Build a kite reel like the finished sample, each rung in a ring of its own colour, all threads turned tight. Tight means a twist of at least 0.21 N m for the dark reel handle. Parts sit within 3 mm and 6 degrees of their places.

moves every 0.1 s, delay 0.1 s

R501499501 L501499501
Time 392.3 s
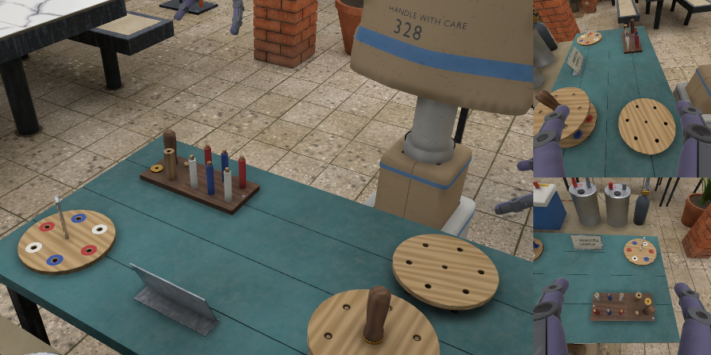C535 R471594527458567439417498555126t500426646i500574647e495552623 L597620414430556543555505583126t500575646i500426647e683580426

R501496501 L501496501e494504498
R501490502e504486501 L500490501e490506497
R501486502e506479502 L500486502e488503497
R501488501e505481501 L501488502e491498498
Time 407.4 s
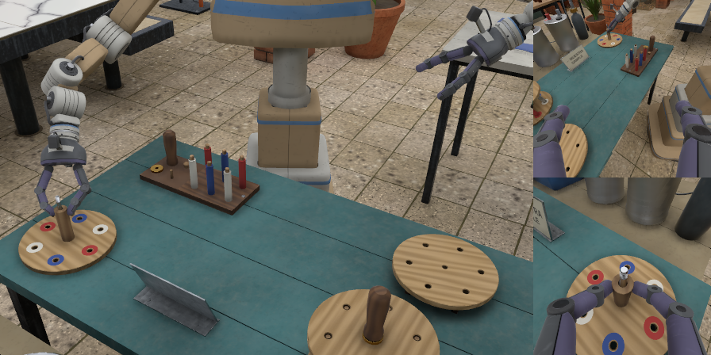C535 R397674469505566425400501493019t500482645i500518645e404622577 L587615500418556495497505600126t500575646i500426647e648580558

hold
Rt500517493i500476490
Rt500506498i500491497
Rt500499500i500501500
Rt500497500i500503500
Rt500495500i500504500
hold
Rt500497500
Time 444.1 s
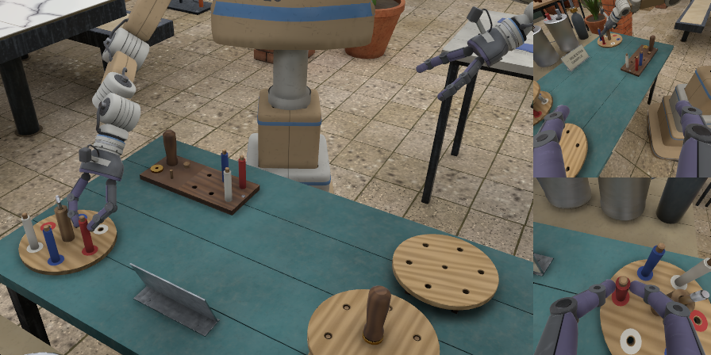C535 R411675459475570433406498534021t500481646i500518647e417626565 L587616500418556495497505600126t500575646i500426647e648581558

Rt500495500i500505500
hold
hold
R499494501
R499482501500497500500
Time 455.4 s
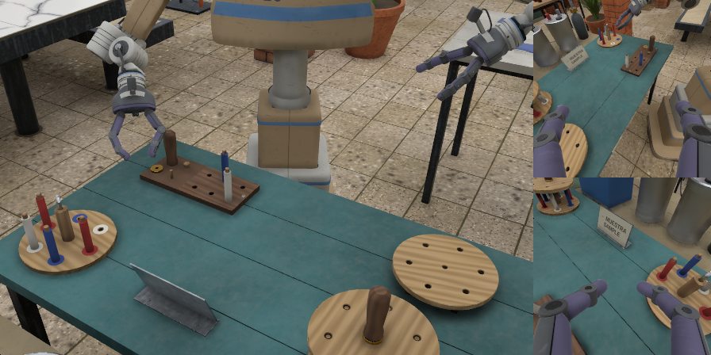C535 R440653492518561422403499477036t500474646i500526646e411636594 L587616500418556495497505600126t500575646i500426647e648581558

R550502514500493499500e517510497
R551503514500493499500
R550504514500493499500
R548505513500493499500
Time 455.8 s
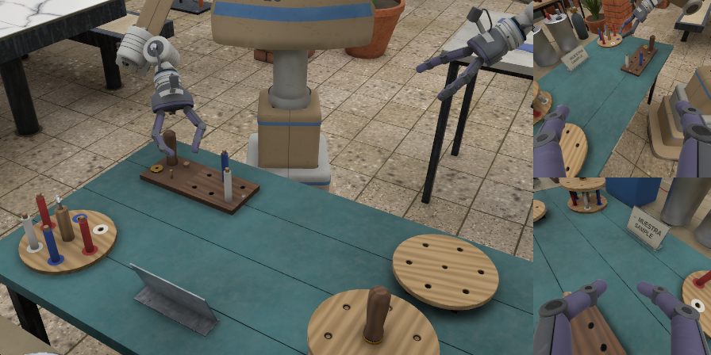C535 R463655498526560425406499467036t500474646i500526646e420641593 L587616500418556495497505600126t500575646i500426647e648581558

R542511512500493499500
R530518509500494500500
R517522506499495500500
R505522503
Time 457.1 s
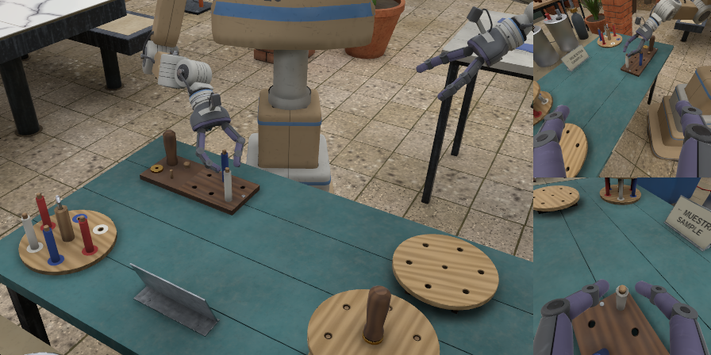C535 R480669502535560428410499456028t500477646i500522646e430646603 L587616500418556495497505600126t500575646i500426647e648581558

R499510501t500504500i500495500
R499509502t500504500i500495500
R499506501t500504500i500495500
R499503501t500504500i500495500
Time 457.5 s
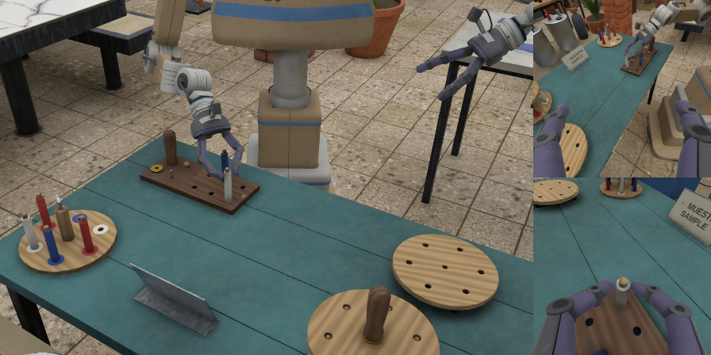C535 R480673502535560428410500456018t500482646i500517646e431646604 L587616500418556495497505600126t500575646i500426647e648581558

Rt500504500i500495500
R499499501t500504500i500498500
Rt500506498i500490496
R499493501t500514493i500477488
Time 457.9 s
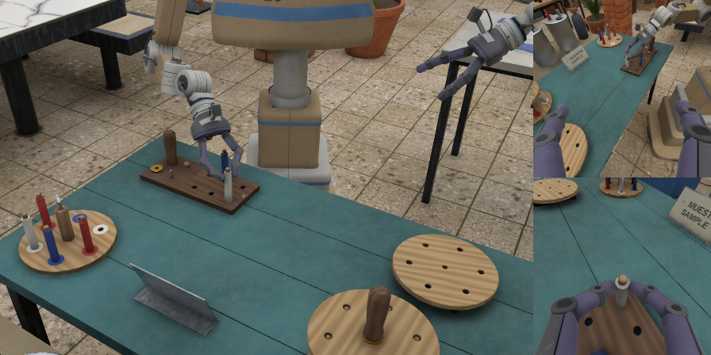C535 R480673502535560428410500456014t500485646i500515647e431646605 L587616500418556495497505600126t500575646i500426647e648581558

R498485500t500521488i500466480
R488480497500501500500t500521489i500468481
R476479492500503500500i500468482
R464483487501505499500e479491482
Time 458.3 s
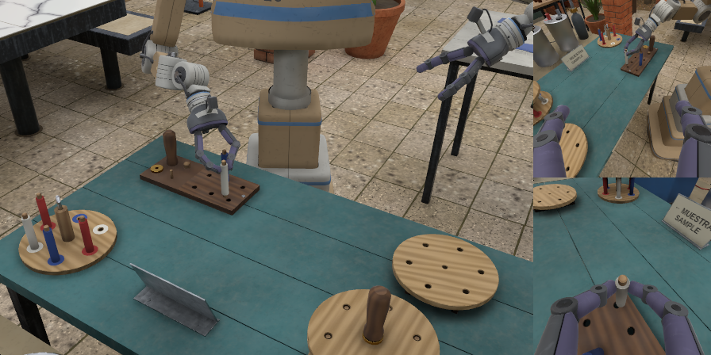C535 R475666500533560427409499458010t500486645i500513646e427645601 L587616500417556495497505600126t500575646i500426647e648581558

R457489484500505499500e476489484
R453493482500505500500e477489487
R454494483500506500500e481489488
R454495483500506500500
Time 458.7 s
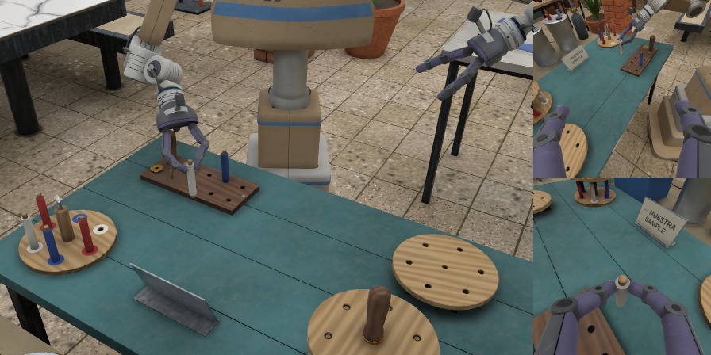C535 R456663493527560425406500466010t500486645i500513646e418640596 L587616500418556495497505600126t500575646i500426647e648581558

R454497483500506500500
R453499482500506500500
R454500482500506500500
R454501483500505501500
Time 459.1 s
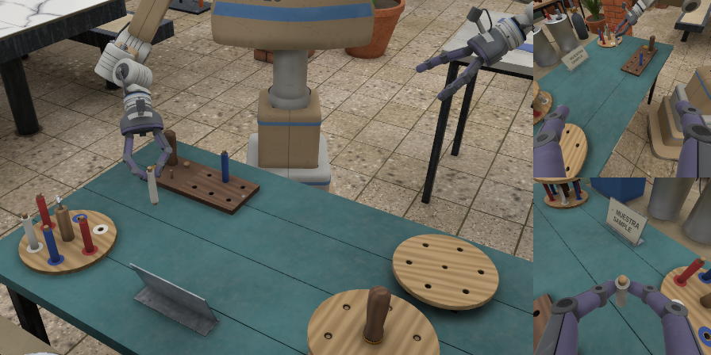C535 R435663485521560423403501474010t500486645i500513646e411636592 L587616500418556495497505600126t500575646i500426647e648581558

R454502483500505501500
R456503484500506500500
R458505485500507500500
R470510489
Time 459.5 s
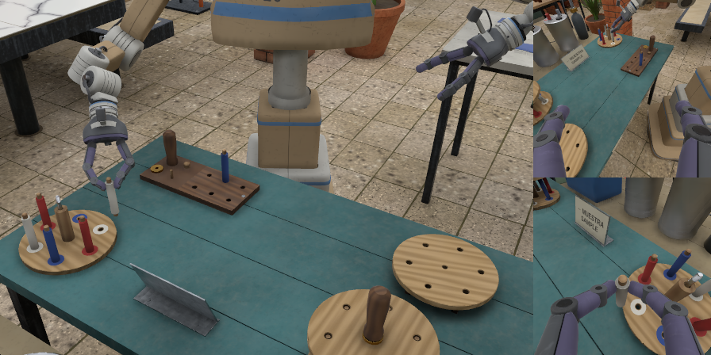C535 R416665477515561422402501482010t500486645i500513646e408632587 L587616500418556495497505600126t500575646i500426647e648581558

R483515495499503501500
R493512499
R499504501
hold
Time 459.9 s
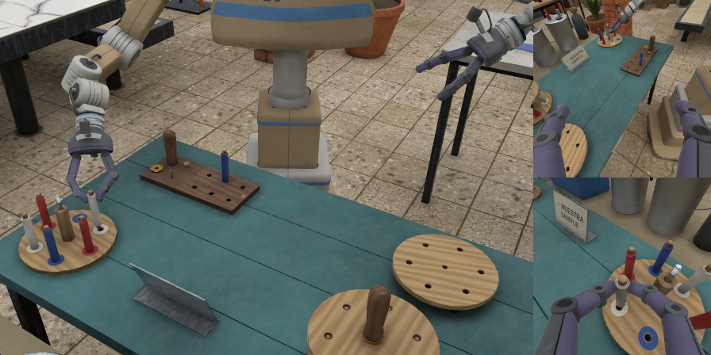C535 R411670475512560421401500484010t500486645i500513646e408632587 L587616500418556495497505600126t500575646i500426647e648581558

hold
hold
R501499503
R501500505500500499500
R501501504
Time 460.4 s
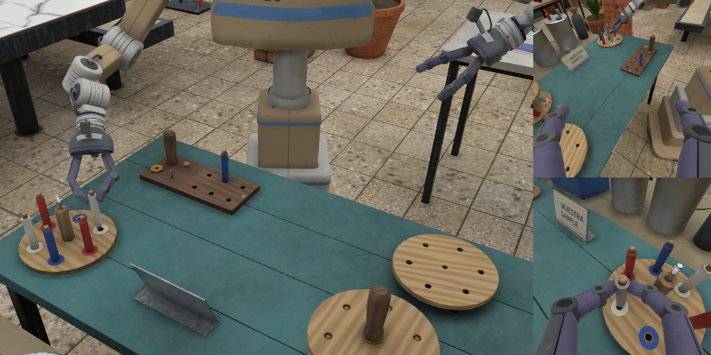C535 R412670476512560421401500485010t500486645i500513646e408632587 L587616500418556495497505600126t500575646i500426647e648581558

R501503502
R500504501
R500504501
R500504502
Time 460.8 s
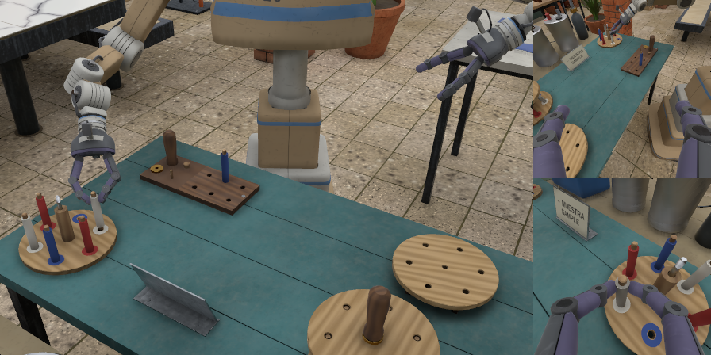C535 R412672476513560421401500485010t500486645i500513646e409633588 L587616500418556495497505600126t500575646i500426647e648581558

R500505502
R500504501
R500502501
hold
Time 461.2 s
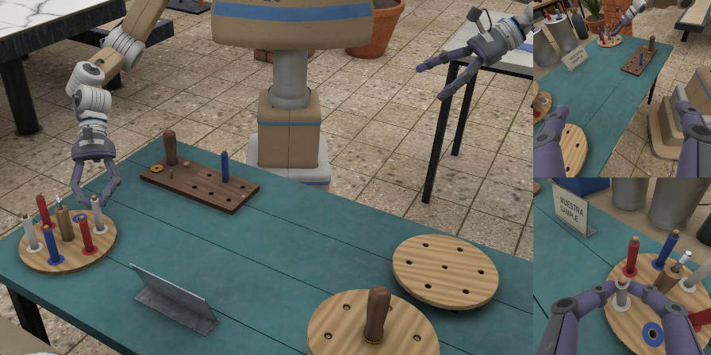C535 R412674476513560421401500485010t500486645i500513646e409633588 L587616500418556495497505600126t500575646i500426647e648581558

hold
Rt500512495i500481492
Rt500501500i500498500
Rt500498500i500502500
Rt500496500i500504500
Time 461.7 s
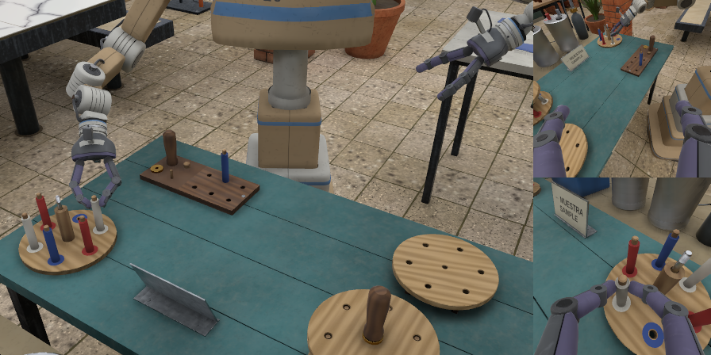C535 R412674476513560421401500485013t500485645i500514646e409633588 L587616500418556495497505600126t500575646i500426647e648581558

Rt500491500i500509500
Rt500490500i500511500
Ri500508500
Rt500497500
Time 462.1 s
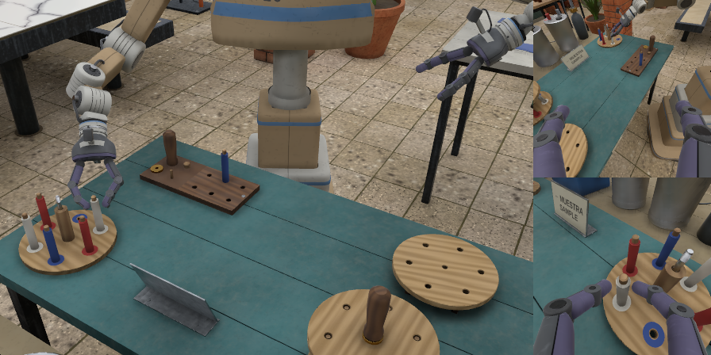C535 R412675476513560421401500485031t500476645i500523646e409633588 L587616500418556495497505600126t500575646i500426647e648581558

R500492501500499500500
R500480501500497500500t500500501
R503470504500495500500
R512465510500492500500e485487497
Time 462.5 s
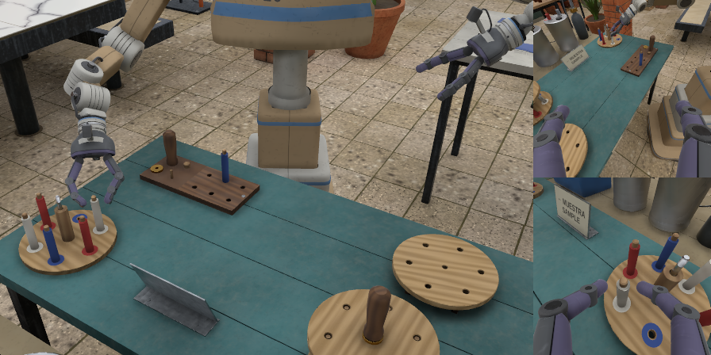C535 R412669477515560421402500482035t500474646i500526646e407631587 L587616500418556495497505600126t500575646i500426647e648581558

R522468517501489501500e486489501
R533479524501487501500
R539488528501486500500
R542491530501485500500
